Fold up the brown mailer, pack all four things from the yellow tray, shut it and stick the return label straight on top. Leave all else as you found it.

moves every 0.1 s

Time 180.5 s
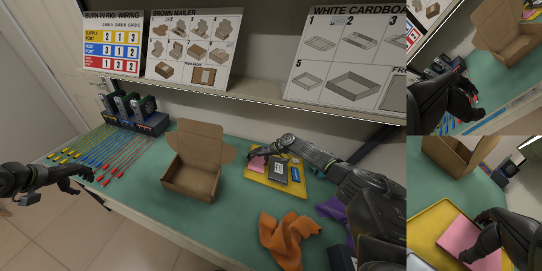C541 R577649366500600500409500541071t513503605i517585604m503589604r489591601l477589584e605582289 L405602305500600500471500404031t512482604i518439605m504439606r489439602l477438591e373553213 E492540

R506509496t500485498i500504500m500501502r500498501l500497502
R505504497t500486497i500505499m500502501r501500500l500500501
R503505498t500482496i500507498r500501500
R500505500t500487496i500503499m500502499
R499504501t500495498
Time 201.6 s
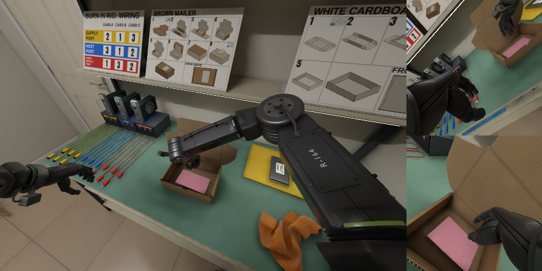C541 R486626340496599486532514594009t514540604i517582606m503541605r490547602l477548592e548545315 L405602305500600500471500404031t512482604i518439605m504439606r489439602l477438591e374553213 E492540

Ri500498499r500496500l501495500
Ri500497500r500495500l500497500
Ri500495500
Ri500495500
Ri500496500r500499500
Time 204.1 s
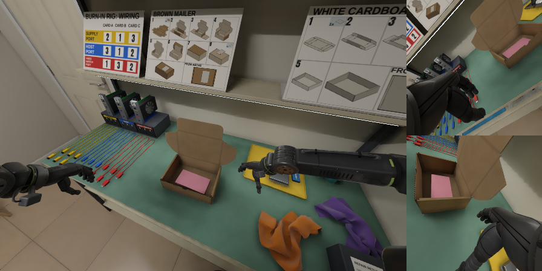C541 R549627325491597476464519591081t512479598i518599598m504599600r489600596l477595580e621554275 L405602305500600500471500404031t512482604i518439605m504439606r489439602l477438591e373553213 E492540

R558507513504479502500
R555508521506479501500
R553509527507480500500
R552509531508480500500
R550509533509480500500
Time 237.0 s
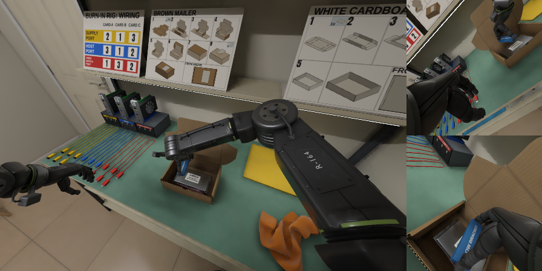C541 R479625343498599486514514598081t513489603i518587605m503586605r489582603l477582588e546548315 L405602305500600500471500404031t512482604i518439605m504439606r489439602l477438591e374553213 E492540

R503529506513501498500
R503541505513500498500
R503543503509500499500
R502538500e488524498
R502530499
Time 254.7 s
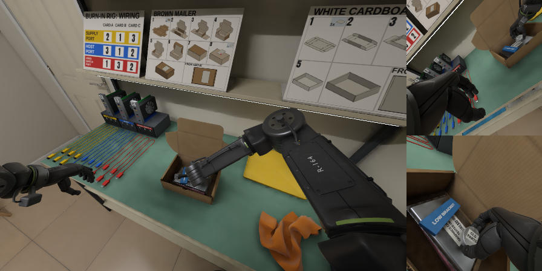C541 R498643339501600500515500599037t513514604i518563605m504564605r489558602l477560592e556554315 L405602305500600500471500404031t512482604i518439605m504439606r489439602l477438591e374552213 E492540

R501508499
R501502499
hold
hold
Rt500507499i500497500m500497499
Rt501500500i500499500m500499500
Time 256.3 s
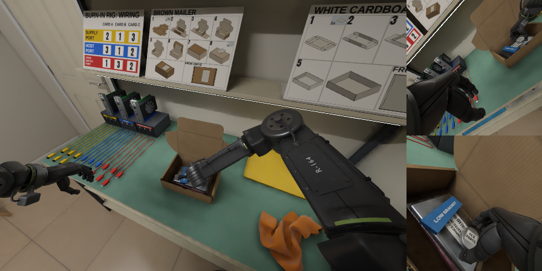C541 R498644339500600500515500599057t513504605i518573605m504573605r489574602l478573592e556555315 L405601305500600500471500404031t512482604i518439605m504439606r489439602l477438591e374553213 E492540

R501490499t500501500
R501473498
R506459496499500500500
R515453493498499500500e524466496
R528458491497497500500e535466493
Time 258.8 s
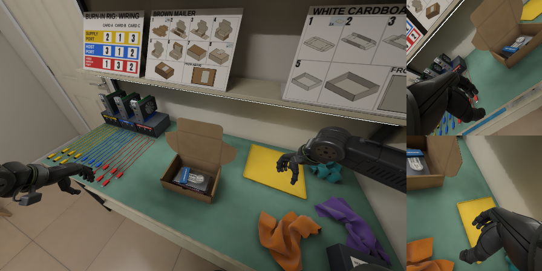C541 R579609320503595469489531594056t513505605i518574605m504574605r489574602l478572592e629558253 L405602306500600500471500404031t512482604i518439605m504439606r489439602l477438591e373553213 E492540

hold
R500499499
R500495499e500494501 L500494499e500495500
R500487499e500487501 L500487499e500488501
R500477499e500479501 L500478499e500479500
R500470499e500474501 L500470499e500474500
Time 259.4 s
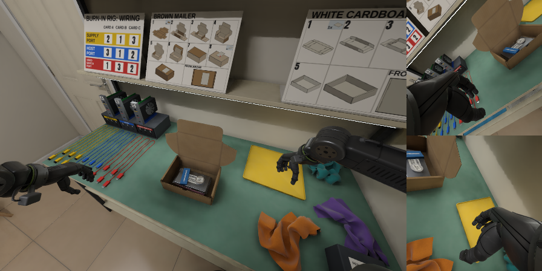C541 R579609319503595469489531594056t513505605i518574605m504574605r489574602l478572592e629558253 L405602306500600500471500404031t512482604i518439605m504439606r489439602l477438591e373553213 E492540

R500467499e500472501 L500467499e500472500
R500469499e500472501 L501469499e500473500
R500472499e500473501 L501472499e500474500
R500474499e500474501 L500473499e500475500
R500476499e500475501 L500476499e500475500
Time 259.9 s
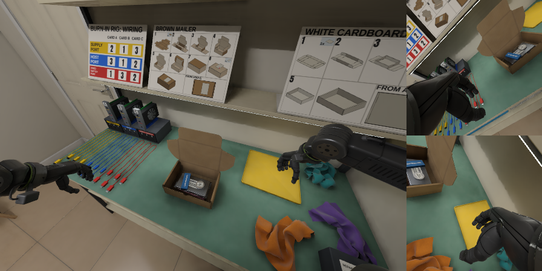C541 R579607320503595469489531594056t513505605i518574605m504574605r489574602l478572592e629557253 L405600306500600500471500404031t512482604i518439605m504439606r489439602l477438591e373552213 E492540

R500483499e500477501 L500483499e500477501
hold
hold
hold
hold
B500500499
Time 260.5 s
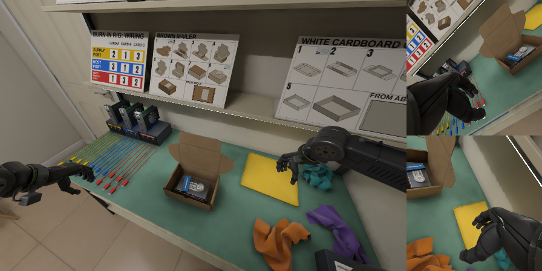C541 R579609320503595469489531594056t513505605i518574605m504574605r489574602l478572592e629557253 L405602306500600500471500404031t512482604i518439605m504439606r489439602l477438591e373552213 E492540

B500503493
B499509480
B499516466
B499522453
B499527442
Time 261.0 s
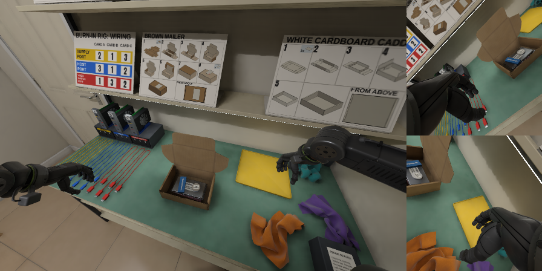C541 R578609319503595469489531594056t513505605i518574605m504574605r489574602l478572592e628557253 L405602305500600500471500404031t512482604i518439605m504439606r489439602l477438591e372552213 E492540

B499530434
B499532429
B500533427
B500533428
B499531432
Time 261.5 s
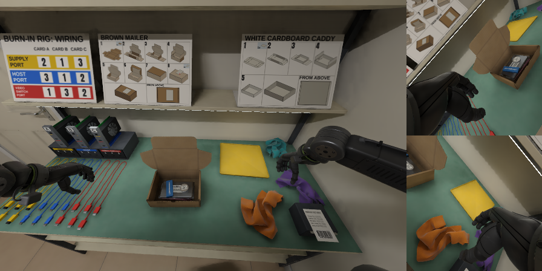C540 R579609320503595469489531594056t513505605i518574605m504574605r489574602l478572592e629557253 L405602306500600500471500404031t512482604i518439605m504439606r489439602l477438591e373552214 E492540

B499528438
B499524448
B499519460
B499512473
B500505487
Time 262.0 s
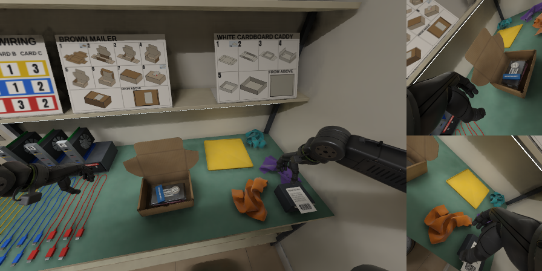C540 R579609320503595469489531594056t513505605i518574605m504574605r489574602l478572592e630557253 L405602306500600500471500404031t512482604i518439605m504439606r489439602l477438591e374552214 E492540

hold
hold
hold
hold
hold
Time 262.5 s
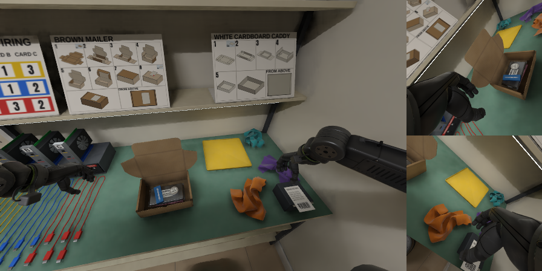C541 R579609320503595469489531594056t513505605i518574605m504574605r489574602l478572592e629557253 L405602306500600500471500404031t512482604i518439605m504439606r489439602l477438591e373552213 E492540

hold
hold
hold
E506502
E526512
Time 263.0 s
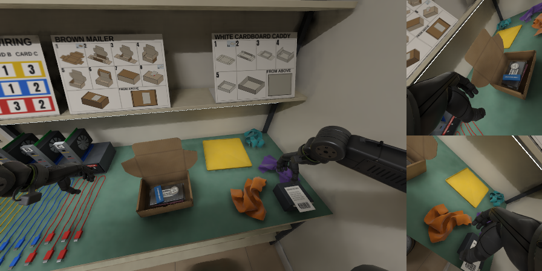C541 R579609319503595469489531594056t513505605i518574605m504574605r489574602l478572592e629557253 L405602306500600500471500404031t512482604i518439605m504439606r489439602l477438591e373552213 E492540

E554524
E576534
E577534
E556525
hold
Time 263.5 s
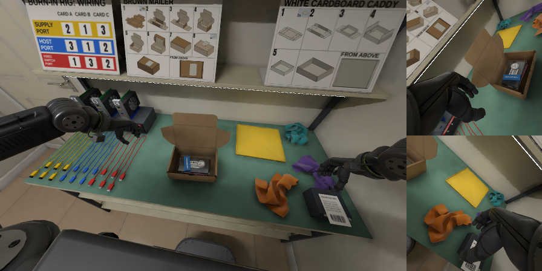C549 R605606291493595470521531593056t513505605i518574605m504574605r489574602l478572592e631554212 L436598335500600500441500419031t512482604i518439605m504439606r489439602l477438591e376549258 E511549

hold
hold
hold
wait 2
R489501514503501504500t500501500i500498500m500498500r500498500l499502499 L501503507498496496500
R478503529505502508500t500507500i500492500m500493500r500493500l499496499 L502506516496493491500
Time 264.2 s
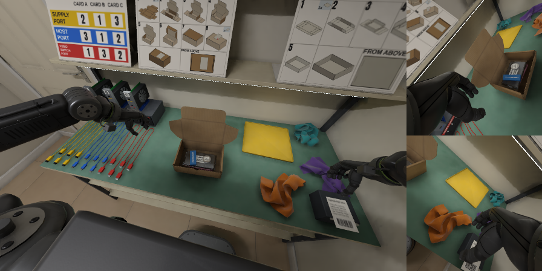C550 R607605287491595470525531592056t513505605i518574605m504574605r489574602l478572592e630553208 L441598338500600500438500421031t512482604i518439605m504439606r489439602l477438591e377549264 E513550

R469504542507502512500t500512500i500488500m500488500r500488500l499492499 L503509523494490488500
R465505546508502513500t500511500i500490500m500489500l499492499 L503510526494489487500
R465505547509503513500t501510499i500495500m500498500 L503510526494489486500
R465505545509503513500t500499500m500499500 L504510525494489486500
R465504545509503514500t500501500i500498500m500499500l500499500 L504509524494489486500
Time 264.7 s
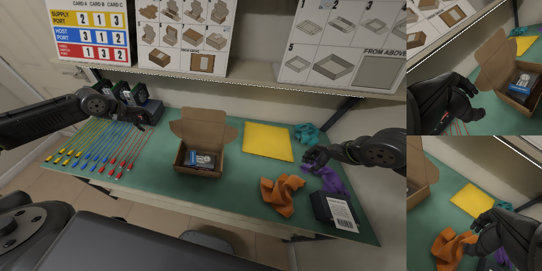C550 R593608306474595481523525594032t513518604i518562605m504563605r489562602l477564592e631547225 L443602348520598492451503413031t512482604i518439605m504439606r489439602l477438591e379553271 E513550

R465504545509503514500t501515496i499491498m500493498e493492546 L504510524494488487500
R465505546509503514500t500501500i500499500m500498500 L503510525494488487500
R465506546509503513500 L504510525494488487500
R465505546509503513500 L504510525494489486500
R465505546510503513500 L504510525494489486500
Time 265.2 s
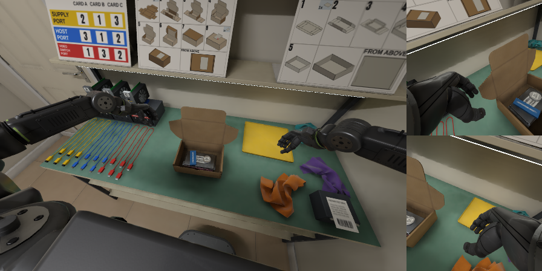C550 R578610326456589492522519596029t513519604i518560605m504560605r489562602l477563592e628545243 L446607359540591487467502406031t512482604i518439605m504439606r489439602l477438591e383558278 E513550

R465505546510503514500t500499500i500501500 L504510524494489486500
R465505546509503514500e482511542 L504510524494488487500
R465506546509504514500e480512541 L504511524494488487500
R465506546509504513500e478515541 L504511524494488487500
R465506546509503513500 L504511524493489487500
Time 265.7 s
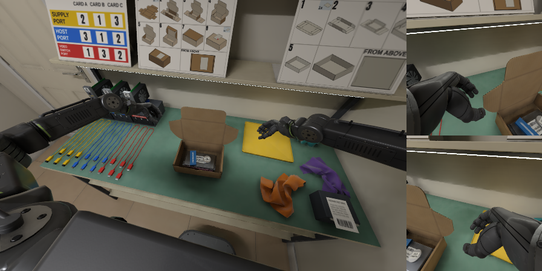C550 R563612346440580505523512596030t513518604i518561605m504560605r489562602l477563592e620550260 L448611369559579487483497402031t512482604i518439605m504439606r489439602l477438591e387564284 E513550

R467505543509503513500 L504510523494489487500
R476503531 L504507516496492491500
R487501516504502505500
hold
hold
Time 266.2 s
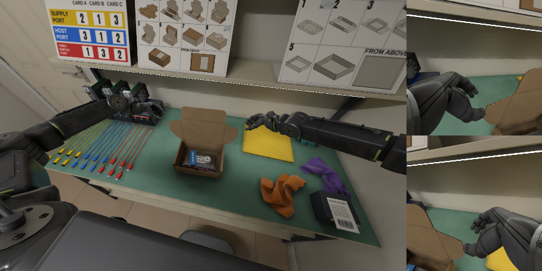C550 R554613358431572512525508597030t513518604i518561605m504560605r489562602l477563592e614555269 L449613376570571489492493401031t512482604i518439605m504439606r489439602l477438591e391567287 E513550

hold
hold
hold
hold
hold
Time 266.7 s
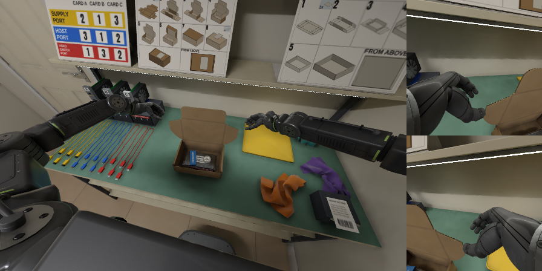C550 R554613359431571513525507597030t513518604i518561605m504560605r489562602l477563592e614555269 L449613376570571490492493401031t512482604i518439605m504439606r489439602l477438591e391568288 E513550

L501498498
hold
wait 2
R490510500501500501500 L511509498
R481520501 L520519496
R476525502 L525525495
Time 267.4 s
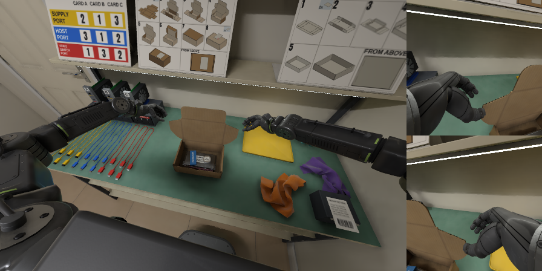C550 R550617359431571513525507597030t513518604i518561605m504560605r489562602l477563592e613558270 L453617375570571490492493401031t512482604i518439605m504439606r489439602l477438591e391569289 E513550

R476524503 L525524495
R478522503 L523522496e510508509
R480520502 L521519495
R486513500 L514513496
L508506497
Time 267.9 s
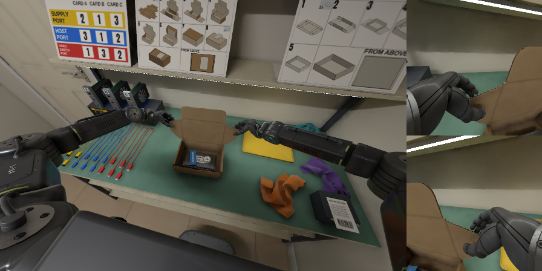C550 R542625360430571513525507597030t513518604i518561605m504560605r489562602l477563592e607567274 L461625374570571490492493401031t512482604i518439605m504439606r489439602l477438591e395572291 E513550

R498502498
hold
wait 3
Rt500505500i500495500m500495500r500495500l500495500 Lt500495500i500505500m500505500r500505500l500505500
hold
Ri500495500m500495500r500495500l500495500 Lt500495500i500505500m500506500r500505500l500505500
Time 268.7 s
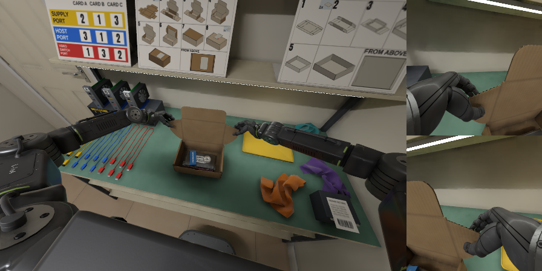C550 R542626360430571513525507597026t513520604i518558605m504558605r489559602l477561592e607568274 L462626374570571490492493401026t513480604i518442605m504441606r489442602l477440592e395572292 E513550

Rt500504500i500495500m500495500r500495500l500495500 Lt500496500i500505500m500506500r500505500l500505500
Rt500504500i500495500m500495500r500495500l500495500 Lt500496500i500505500m500506500r500505500l500505500
Ri500495500m500495500r500495500l500495500 Lt500496500i500505500m500506500r500505500l500505500
Rt500504500i500495500m500495500r500494500l500495500 Lt500496500i500506500m500506500r500505500l500505500
Rt500504500i500495500m500495500r500494500l500495500 Lt500496500i500505500m500506500r500505500l500505500
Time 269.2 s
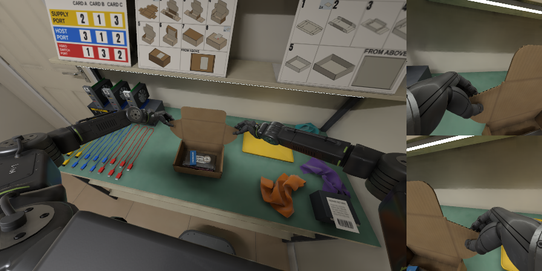C550 R542626360430571513525507597011t513526604i518550605m504550605r489551602l477552592e607568274 L462626374570571490492493401010t513473604i518450606m504451606r489450602l477448592e395572292 E513550

Rt500504500i500495500m500495500r500494500l500495500 Lt500495500i500506500m500506500r500505500l500505500
Rt500504500i500495500m500495500r500494500l500495500 Lt500495500i500506500m500505500r500506500l500505500
Rt499504500i500494500m500495500l500495500 Lt500495500l500505500
Rt499504500l500496500 Lt500497499i500503499m500502499r501506500l500506500
Rt500504499i500498499m500499499l500494500 Lt501490496i500505498m500503498r501502499l500506500
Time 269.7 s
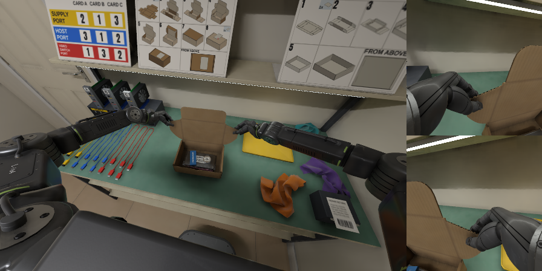C550 R542626361430571513525507597001t513530605i518544606m504544606r489544603l477545592e607568274 L462626374570571490492493401001t513470605i518457606m504456606r489456603l476455592e395572292 E513550

Rt501511496i499496498m500498498r501497499 Lt502483493i499507496m500504497r501504498
Rt502518492i499493496m500496497r501496498 Lt502481492i499507496m500504497l501502500
Ri499492496 Li499508496m500505497r500503499
Rt502517493i499490496m500494497
Lm500506498
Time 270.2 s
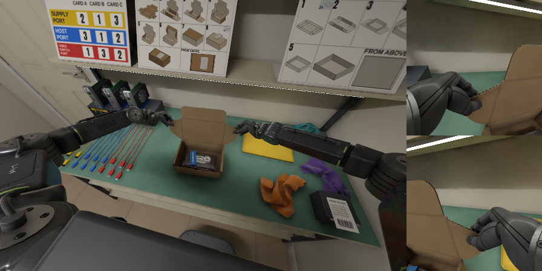C550 R542626360430571513525507597000t513532604i518543605m503543605r490543602l477540592e607568274 L462626374570571490492493401000t513468604i517457605m503457605r489457603l477460592e395572292 E513550

Rr500497499 Lr501504498
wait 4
R501499498
hold
hold
R498499490499507499500 L499499491499492501500
R496499484499515499500 L499499484499484501500
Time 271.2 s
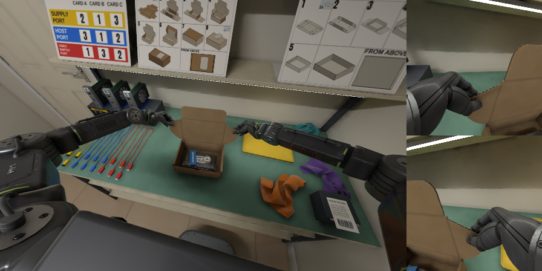C550 R541626359431571515528507596000t513532604i517543605m502543605r489543603l477540592e607569273 L462626373569572492497493400000t513468604i517458605m503457606r489457602l477460592e394572291 E513550

R494498480500521499500 L500498478500480501500
R493498481501523499500 L503498477501479500500
R490498483502524498500e493526493 L505498479501478500500t501482493i500507498m501506497r501504498
R488498485502524499500t502517493r501495498 L507498481502476500500
R484499484503523499500 L511498480503476500500
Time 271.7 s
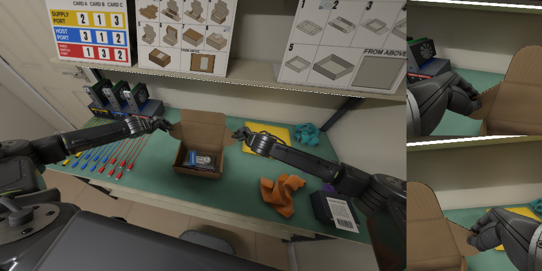C550 R539625353442573537558505582000t512532604i517543605m502543605r489543603l477540592e607582268 L462626366567573514528494404000t513468604i519457606m503457606r489457602l477460592e389570285 E513550

R479500483504521499500 L515499478505478500500i498509496r500503499
R475501483506517499500 L519500477507483499500
R472502484507511499500 L522501477508489498500
R471504485509505499500t501516494m501497499 L522504477509495498500t500485493m501505497
R472508485510500499500e483517501 L522508477509500498500
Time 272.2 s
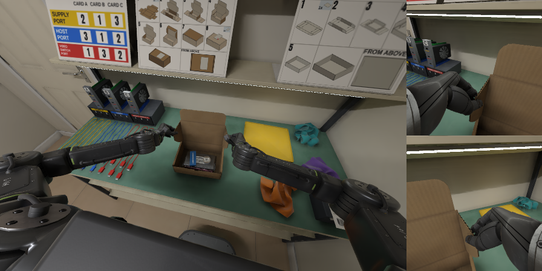C550 R531626347453570554573496569000t516532604i517548607m503542605r490539601l477540592e599591269 L468626358562570536547504412000t516467604i516451607m503456606r489460601l477460592e390578282 E513550

R476512483510497499500t497516494 L518512475510502497500t497486495
R480517480510496499500t497517493m501495498 L513517474510504497500t498485494i501516494e501515490
R484521478510495500500e493527480 L508521474510505497500
R486524478511495500500e493532473 L506525476509505497500
R489526480511494499500e493532468 L504527479510506497500
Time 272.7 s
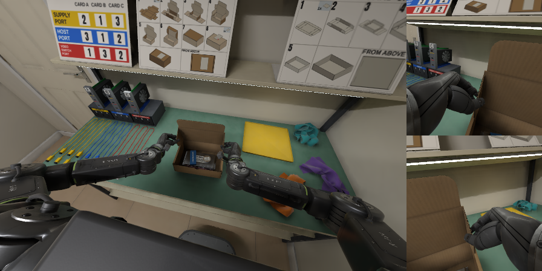C550 R526631340454561564572483567005t520533604i516554608m503547607r490539601l477540592e597600265 L469631350564561546546517413004t521467604i517445608m503454607r489460601l477460592e390583278 E513550

R491529482511494498500e492530467 L504529480510506497500
R492530483511494498500e491528467 L504530481510507498500
R493531484510494499500e492523472 L504531483510506499500
R493531486508494499500 L503531485508506499500
R494531488506495499500 L503531487506505499500
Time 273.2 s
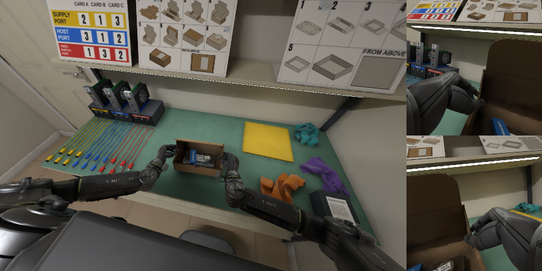C550 R525640334454553572569470566006t519532604i516555608m503546607r490539601l477540592e593611252 L469640343567553553544530415006t520468604i517444608m503456606r489460601l477460592e391590272 E513550

R495525491 L503525491e507517488
L503516495
hold
Rt498519493m500493497
hold
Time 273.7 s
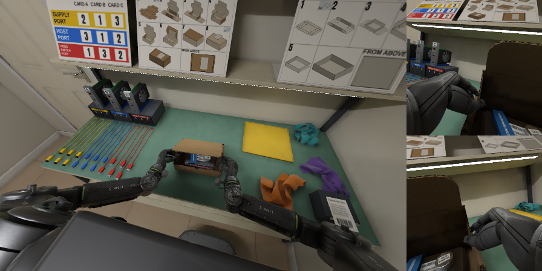C550 R525646331454550573568467565007t518531605i517555608m503545607r490539601l477540592e592613249 L468646341568550553543532415006t520469605i518444608m504458605r489460601l477460592e392594268 E513550

hold
Rt498517493i500479493m501497498 Lt497488496i500515496m500503499
Rt498514495i500481494m501498499r500501500 Lt499497499i500504499m500501499
Rt498512496i500482495m501499499 Lt500501500i500499500m500499500r500499500l500499500
Rt497510496r500501501 Lt500501500i500499500m500498500r500498500l500498500
Rt497509497i500483496r500501501 Lt499502500i500499500m500497501r500497500l500497500
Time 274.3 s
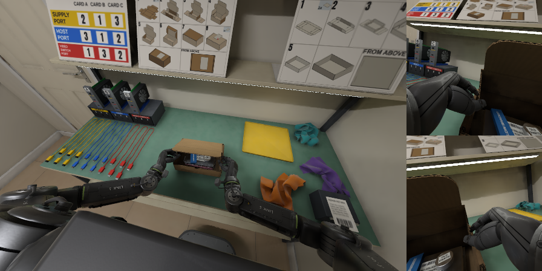C550 R525646331453551573568468566007t518530605i517555608m503545606r490540601l477540592e591613248 L469646340569551552541532415009t521471605i517441608m504458604r489459601l477460592e392594268 E513550

Rm500499500 Lt499503500i500499499m500496500r500497500l500497500
Rt497509497 Lt497507499i500495498m500490500r500490500l499492500
Ri500485496 Lt494513499i500494497m500488500r500486501l500481500
Rt497508497 Lt494511500i501495497m500486501l500482500
R498501499 Lt495505500i501499497r500490501
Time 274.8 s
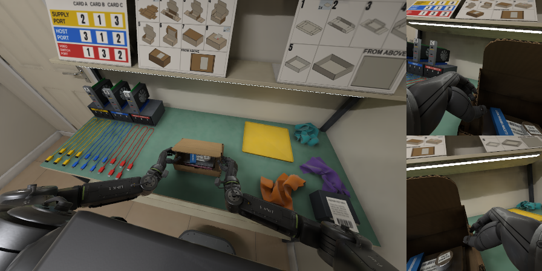C550 R524646331453551572567468567008t518529605i517555608m503544606r490540602l477540592e592613248 L469647340569551551541531414029t516482604i516435605m504445605r489445602l476442592e392594268 E513550

Rt497508498 Li502501498r500493500l500495500
Li502503499l500498500
Lt499499500i502504500r500498500
Li501505500
L500498497i501506501
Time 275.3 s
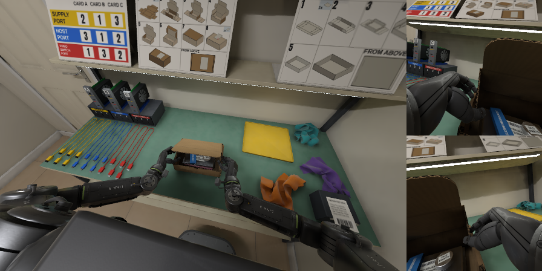C550 R524646331453551572567468567008t518529605i517554608m503544606r490540602l477540592e592613248 L469647340569551551541531414032t513482604i518436604m504440606r489439602l477437592e392594268 E513550

L498494492
L494489486i500505501
L491485482t500501500i500502500
Ri501487497m500497499 L487482482t500495499m500501499r500503500l500502500e485483487
L479480486t500499500i500501500m500500499r501500500l501500500e483483476
